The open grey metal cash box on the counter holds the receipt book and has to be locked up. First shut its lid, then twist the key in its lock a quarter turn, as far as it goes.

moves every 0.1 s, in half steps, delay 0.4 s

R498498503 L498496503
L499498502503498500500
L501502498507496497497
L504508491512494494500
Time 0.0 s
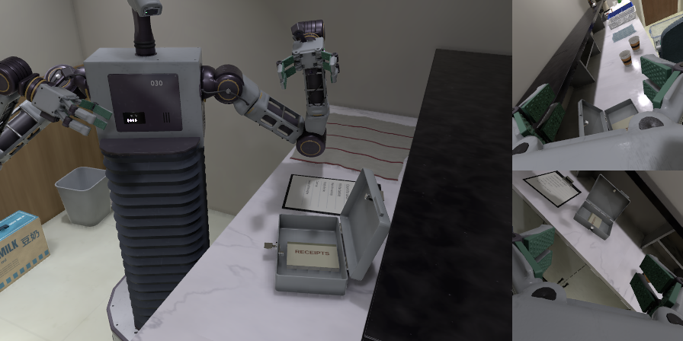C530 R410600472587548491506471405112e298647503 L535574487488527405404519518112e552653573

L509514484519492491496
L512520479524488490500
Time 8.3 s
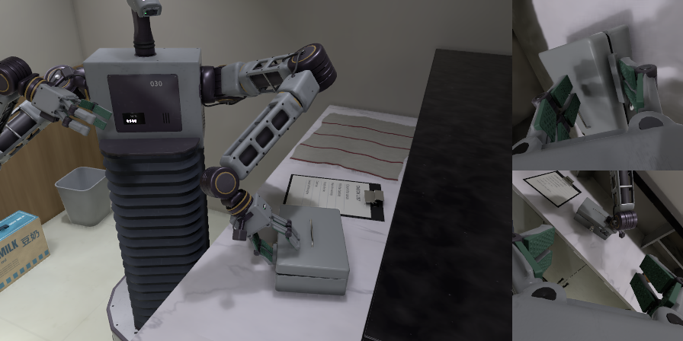C530 R410600472587548491506471405112e298647503 L520667438564577496424564505069e539575510

hold
R506500499502500501500 L495492504
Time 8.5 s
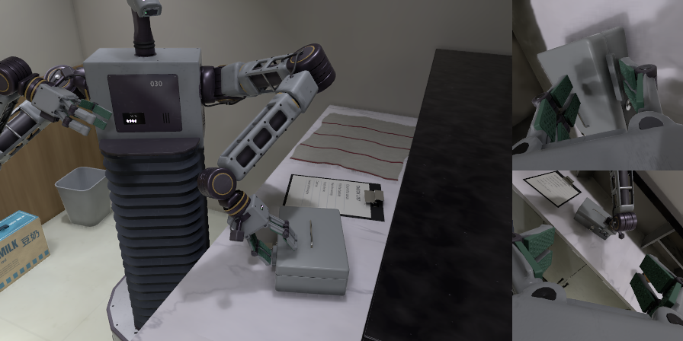C530 R410600472587548491506471405112e298647503 L519667438564576496424564505069e539575510

R515508496503500502500 L488482503
R533520489506500505491 L481464506
R550532482511500508500 L475444511496502502500
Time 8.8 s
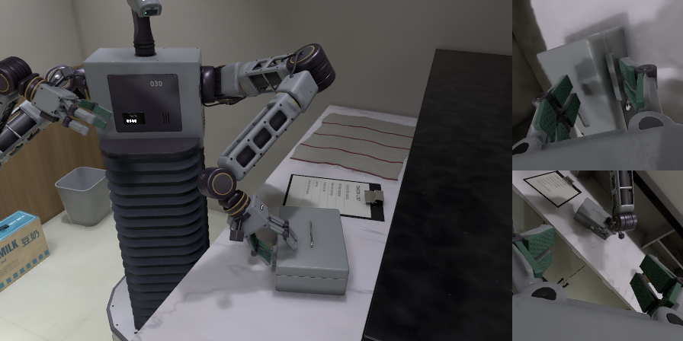C530 R410600472587548491506471405112e298647503 L519667438564577496424564505069e539575509

R566544476516502512485 L484428523489506505504e526478539
R579552473518502513500 L509424539483510510500e556486575
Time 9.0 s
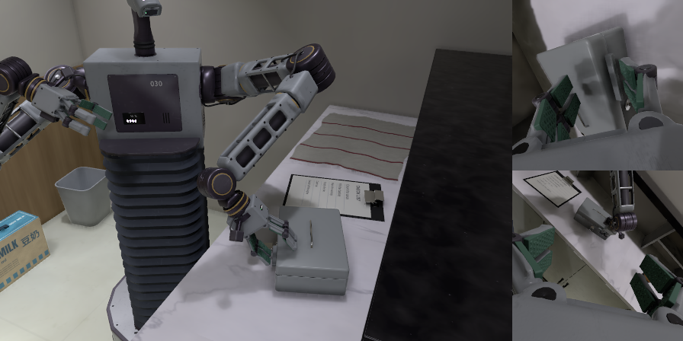C530 R410601471587548491506472404112e299647502 L518666438564577496424564505069e539574510

R582552473518502513490 L529428548479512512504e570498598
R576548476518502513500 L535440547479512512500e568514601
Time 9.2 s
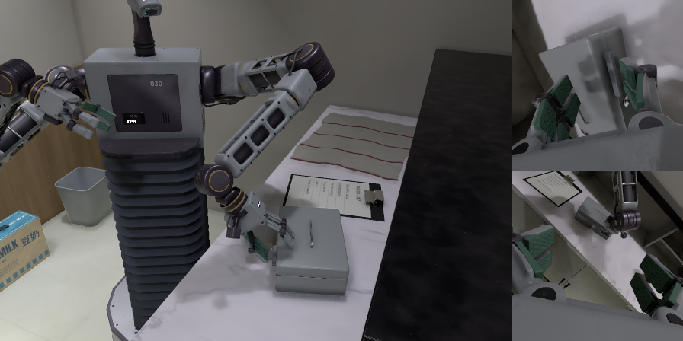C530 R414604470586550493507474404103e302647499 L516662439564577495424564505069e539571511

R568544478516502512491 L536446543481510509503
R559540476515502511500 L532452538483510507500
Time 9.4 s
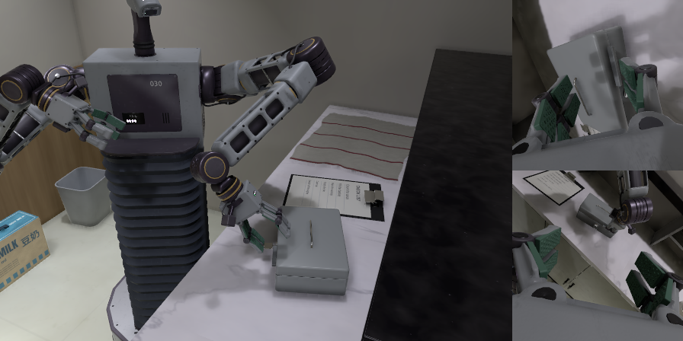C530 R421609466584554496507481402093e308646494 L514655441562578490422563504073e545570519

R554538477513502509500 L529456536483510507500
R548534481511502508500 L529460536484508508500
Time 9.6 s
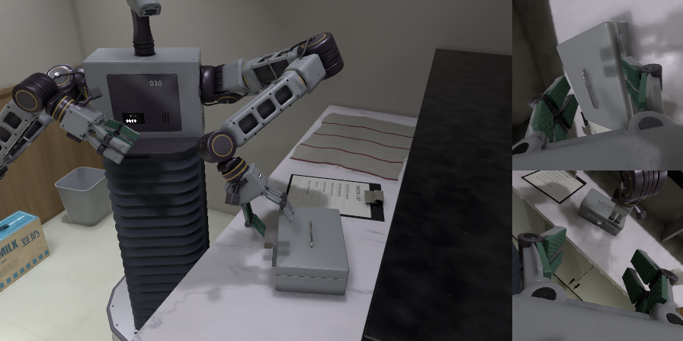C530 R430615463581558499508488401086e314646490 L518648446558579481420559503076e553571531

R547534482511502508492 L530460534484508508504
R545530486513502507500 L528464533485508507500
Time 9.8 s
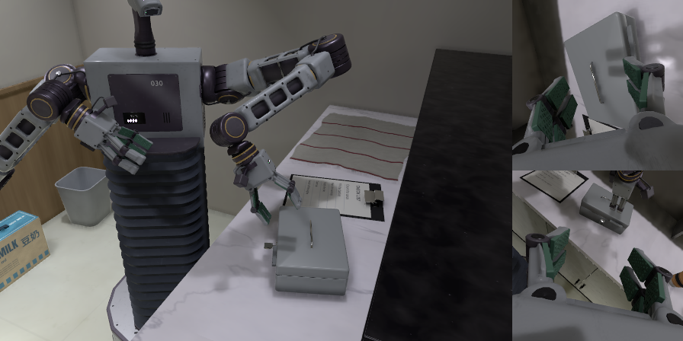C530 R437619461579562503508494400076e320646487 L522642450554580473418557502079e559575541

R542528486511502505500 L525466530486508505500
R539528487510500507500e547502490 L522466528488508506500
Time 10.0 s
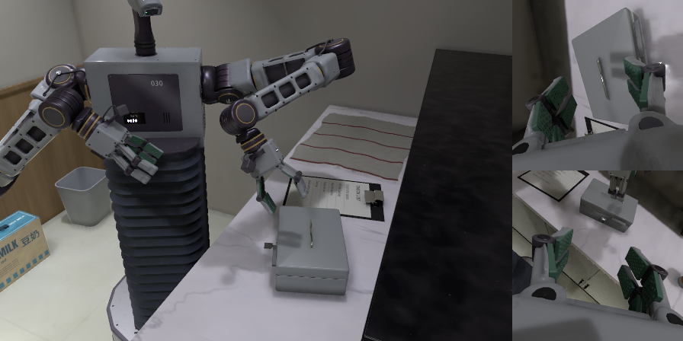C530 R443623458576564505507499400077e325645485 L525638454551579466416554502079e563581551

R541528488510500507492 L522466528488508506503
R544530487510502507500 L523464529485506507500
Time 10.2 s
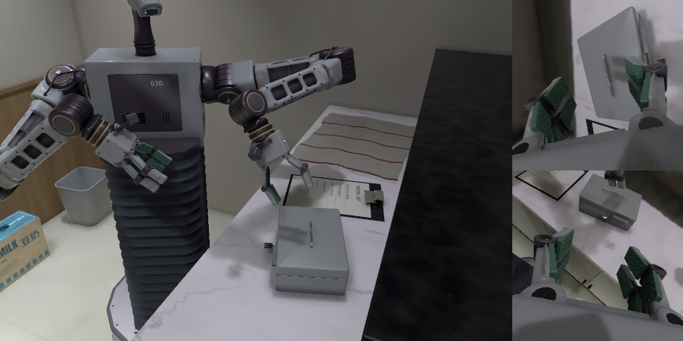C530 R448627456574566508507504400069e330645483 L529635457547579460414552502083e567591560

R547532487511502508500 L527462532485508507500
R547532487511502508500 L528462533485508507500e484582550
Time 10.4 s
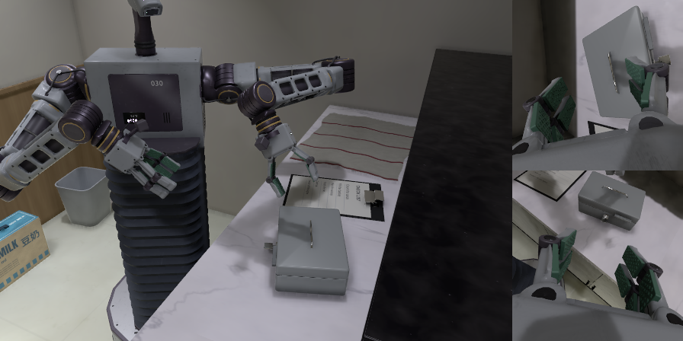C530 R453630455573567510506508401069e334645482 L531631460544578455413550502083e568600567

R555540485513502509492 L533460536483508507500e478570558
R569552483518502513500 L537454541481510509500e471574561
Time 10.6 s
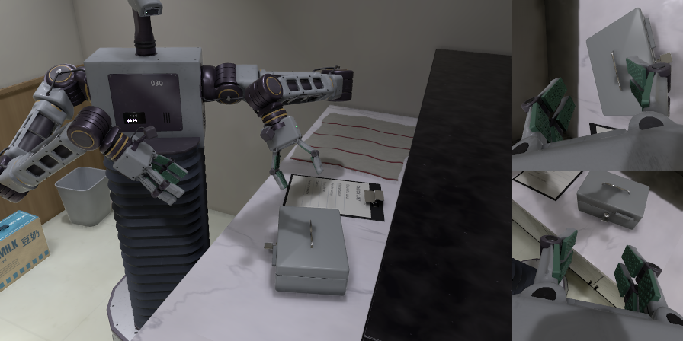C530 R457634453571569513506513401061e339645481 L534628463540577450412548503086e567611573

R581560484522502514493 L533454539483510507504
R585564488522502514500 L526464529486508505500
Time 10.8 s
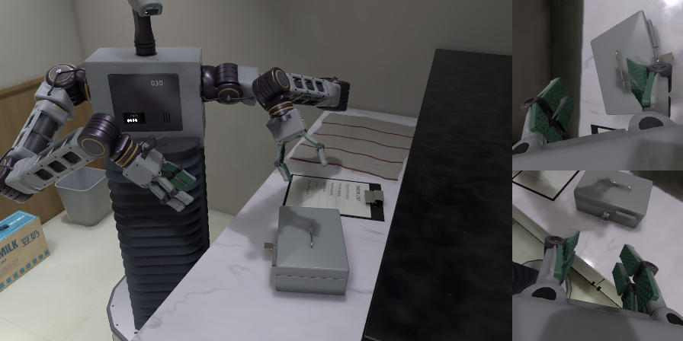C530 R463637451569571516505517402061e344644480 L537624466536575445411545503086e566621578

R580564491519502514495 L513478517492504504500
R573560498518502513500
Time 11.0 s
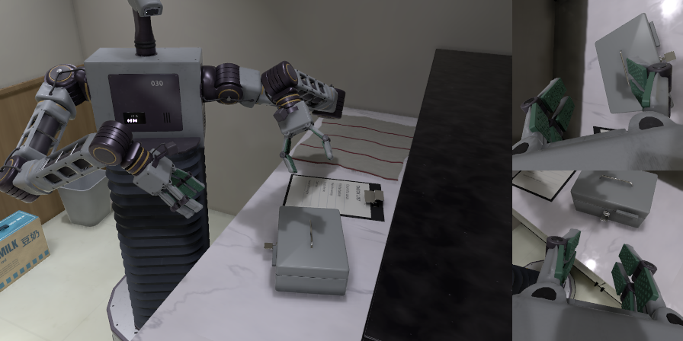C530 R469642449566572520504523403053e352643479 L541620470532572439410543503086e563629585

R565556502516502512500 L498494503
R561556512516502512500
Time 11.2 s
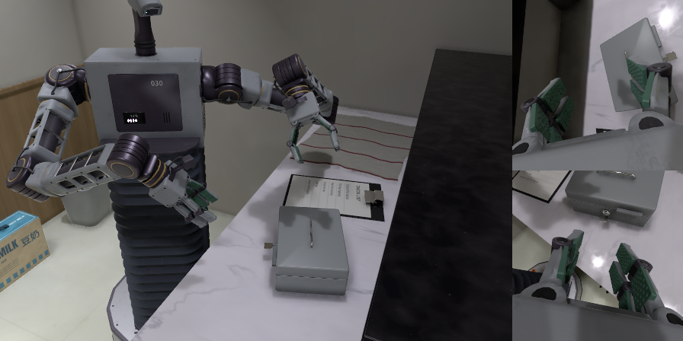C530 R478649447562574526502531405046e362641478 L544616474528569434409540504091e560635588

R556552518516502512500
R545540520511502508500
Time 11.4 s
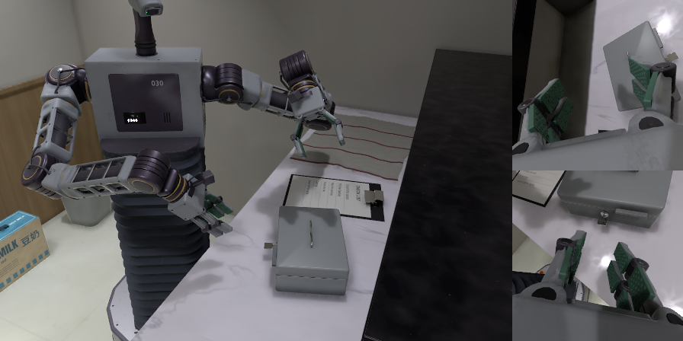C530 R487656446558575531500538408040e372639479 L546614475526568432408539504090e559637588

R527528517506502505497
R510512510503502502500
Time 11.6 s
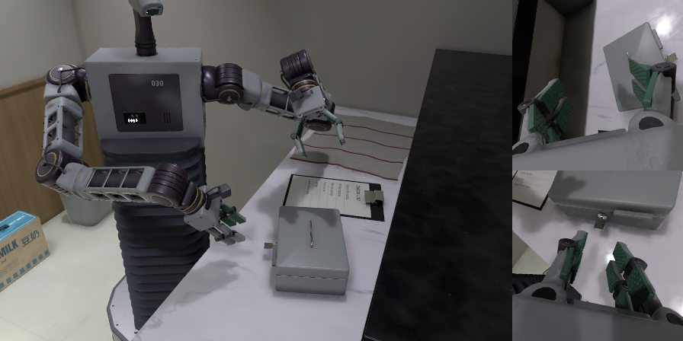C530 R493662446555575536498544410040e381636481 L546614475526568432408539504090e559637588

hold
R496496502
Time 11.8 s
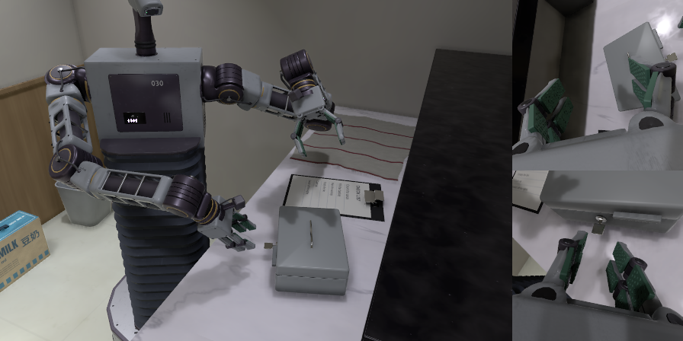C530 R500668448552575541496550413040e388634483 L546614475526568432408539504090e559637588

hold
hold
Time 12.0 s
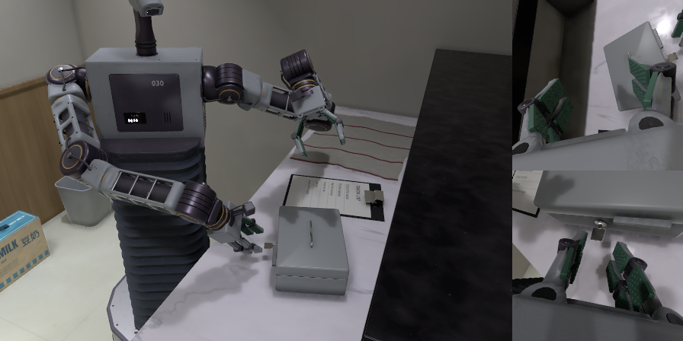C530 R502671450551575542495551414037e391634484 L546614475526568432408539504090e559636588

hold
hold
